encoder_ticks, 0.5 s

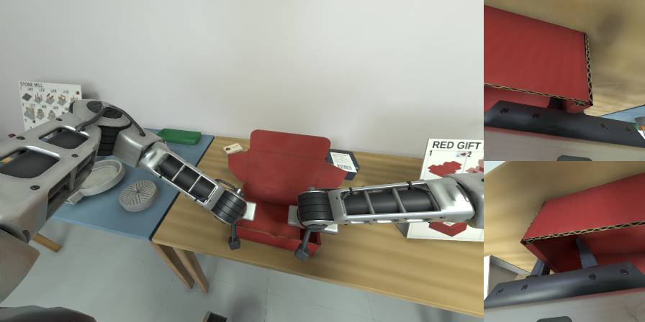R joints 86 26 -117 114 53 -81 101, 411 -123 795, 37 -22 -90, 9 98 -20, 45. L joints 89 27 -125 117 36 -69 112, 423 100 785, 53 2 -85, -1 100 2, 9. Torso joints 377. Base. Camera 119 20 1260, 75 18 -64, 24 -97 0
3030,2347,721,3344,2648,1128,3195,45,3055,2351,625,3381,2461,1266,3323,9,377,0,0,2048

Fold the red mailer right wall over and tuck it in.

3034,2410,709,3377,2576,1204,3193,30,3034,2325,616,3359,2437,1238,3346,0,375,0,0,2048
